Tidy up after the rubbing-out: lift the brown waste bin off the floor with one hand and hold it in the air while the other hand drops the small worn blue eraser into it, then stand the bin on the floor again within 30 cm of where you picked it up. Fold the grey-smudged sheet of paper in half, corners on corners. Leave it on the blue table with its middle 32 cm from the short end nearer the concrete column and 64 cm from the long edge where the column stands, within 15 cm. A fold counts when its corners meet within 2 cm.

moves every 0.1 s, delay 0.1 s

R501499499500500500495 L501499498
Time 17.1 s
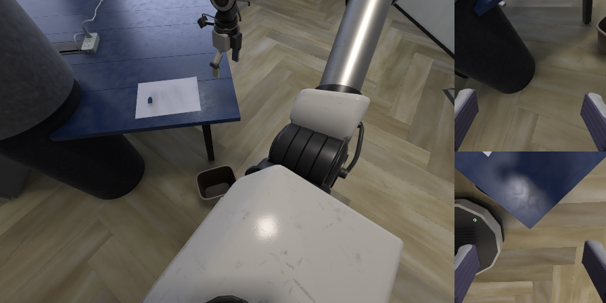C561 R499606390500600500560500580096e567522360 L360605236503564577588534468096e391530135

R499499505502496499500
R496498514505490496489
R492497521508484494500
R487496525510479492493
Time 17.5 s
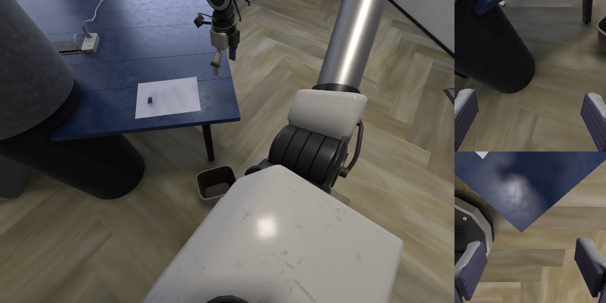C561 R498605394504600505552494585085e562519360 L360605236503564577588535468096e391530134

R483497525510477491500
R479497524509475490494
R475499522509474490500
R471500520509473490495
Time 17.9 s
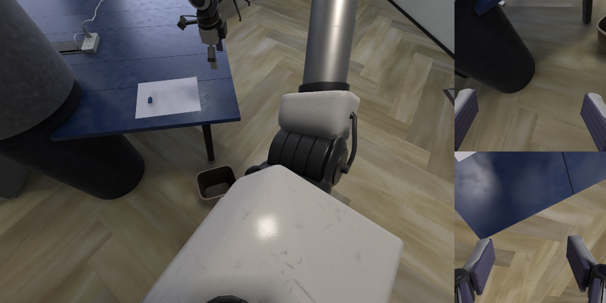C561 R490604405513597521517477596071e542510358 L360605236503564577588534468096e391530135

R468502517508473489500
R466504513506473489494
R464506509505473490500
R462509507505473490495
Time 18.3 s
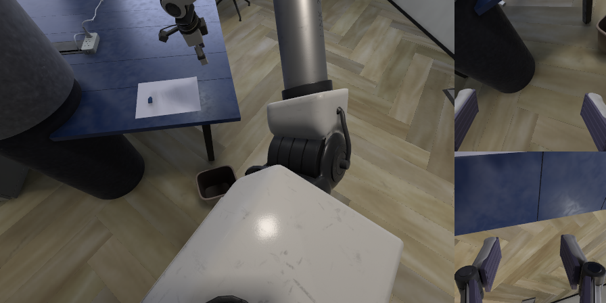C561 R476606412518592536474469591060e519508355 L360605236503564577588534468096e392530134

R460511503505473490500
R458513500504473490495
R456516496503472489500
R455519493502472489497
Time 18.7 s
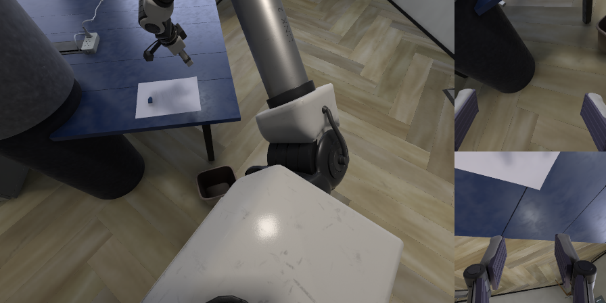C561 R458612413516586548436472571049e498512350 L361605236503564577588534468096e392530134

R455521489502473490500
R456523486502473491500
R458524482501473491500
R459525479501474491500
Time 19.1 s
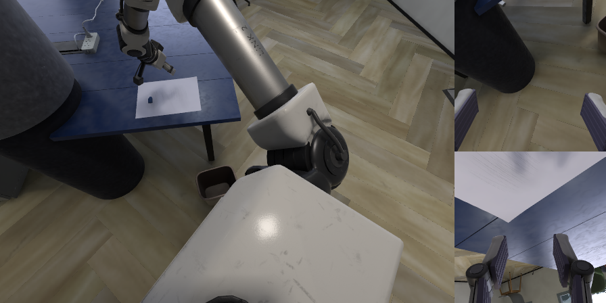C561 R438621408509583556409484539046e479520343 L361605236503564577588534468096e392530134

R462525479501476492500
R466524478500479493500
R472521479500482494500
R478517482500485495500
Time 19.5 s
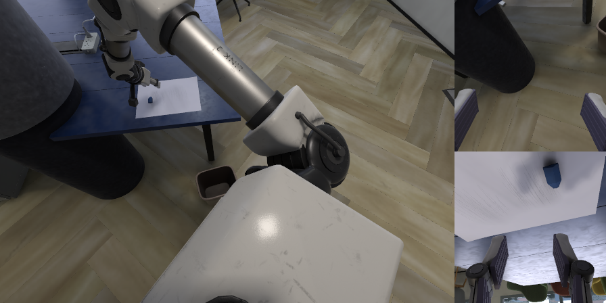C561 R422632398501582558400496507046e466529336 L361605236503564577588534468096e392530134

R486511488499490497500
R495504495499495500500
R501501499
hold
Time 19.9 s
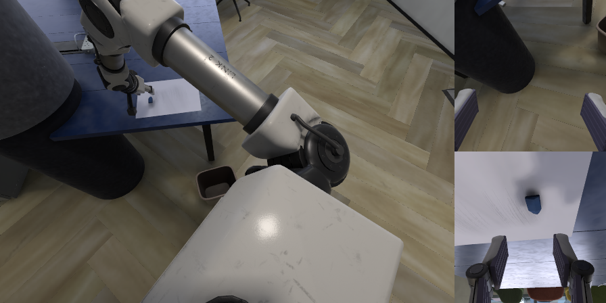C561 R416636394497582557400500494046e462533332 L361605236503564577588534468096e392530135

hold
L502499499
hold
R503499500
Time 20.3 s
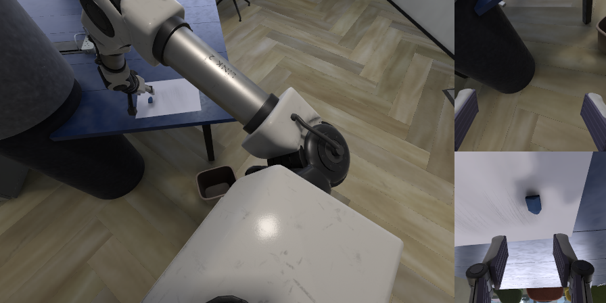C561 R417636394497582557400500494046e462533333 L361605236503564577588534468096e392530135

hold
R502499500
hold
hold
R500506503500498500500
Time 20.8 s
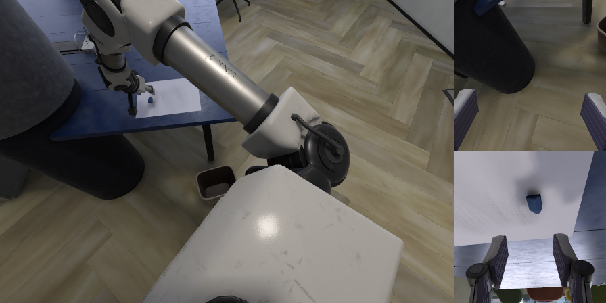C561 R417636394497582557400500494046e462533333 L361605236503564577588534468096e392529135

R499513506500495500496
R499519509500493500500
R498520510500492500495
R499519509500493500500
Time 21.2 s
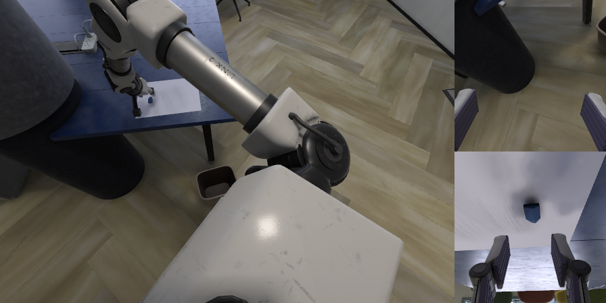C561 R416642397493582557401500487040e462537335 L361605236503564577588534468096e392529135

R499514507501494501500
R500507503
hold
R501499500
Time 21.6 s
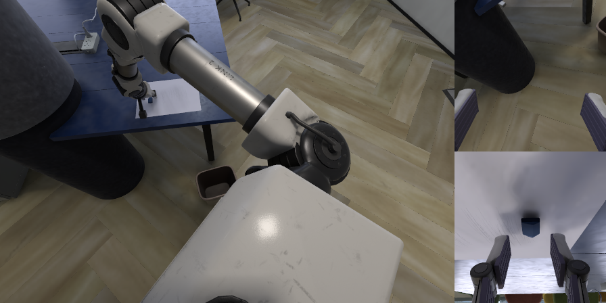C561 R415648399489582557402500480040e462542339 L361605236503564577588534468096e392530134

hold
hold
R502501500
R502503500
R501504500
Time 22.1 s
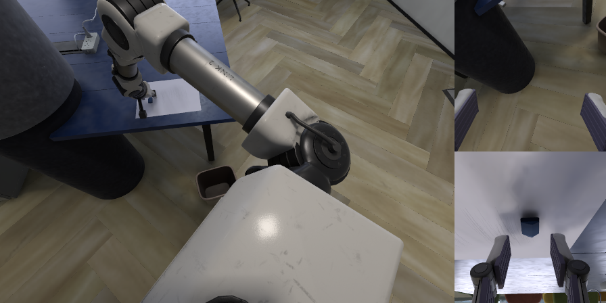C561 R415648400489582557402500480040e462543339 L361605236503564577588534468096e392530135

R501504500
R502504500
R502505499
R502505499
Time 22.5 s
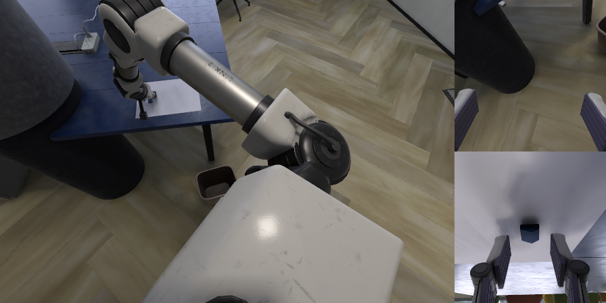C561 R415650400489582557402500480040e462544339 L361605236503564577588534468096e392530135

R502504500
R502500500
hold
hold
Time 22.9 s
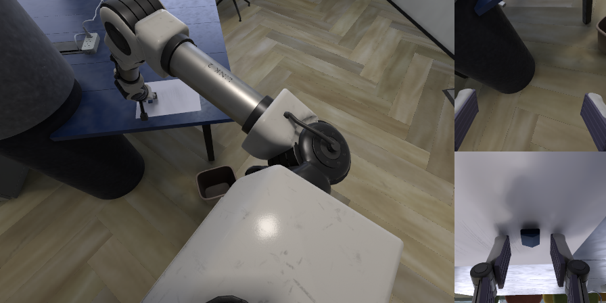C561 R415651400488581557402500480040e461545339 L361605236503564577588534468096e392530135

hold
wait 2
R502498500
R502497500500500500490
R501497500500500500490
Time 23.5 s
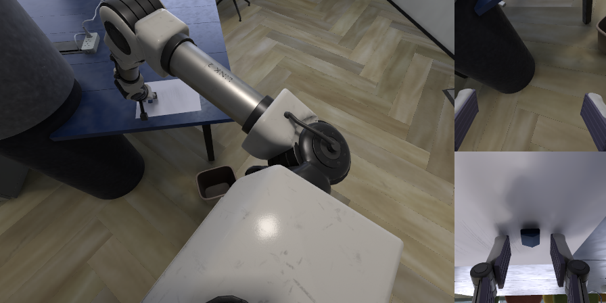C561 R415651400488582557402500480040e462545339 L361605236503564577588534468096e392530135

R501498500500500500469
hold
hold
hold
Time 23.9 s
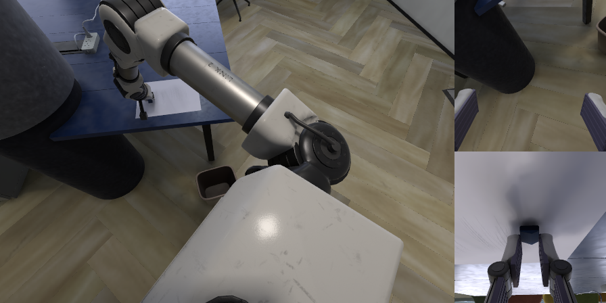C561 R415650400489582557402500480017e462544339 L361605236503564577588534468096e392530135

hold
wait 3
R502489498 L503501501492503502500
R502477496 L504504504484506504500
R501470492 L506506508480507505500
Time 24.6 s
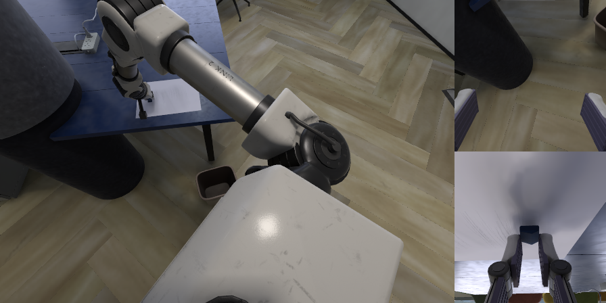C561 R415647399488581557402500480016e462543339 L361606237504569572587533463096e392526139

R499471484498499500500 L506508510478508505495
R494480473495495503500 L507513514476508503500
R491494464492491506500 L508518521475507501490
R488506457490487507500 L511524531478506497500
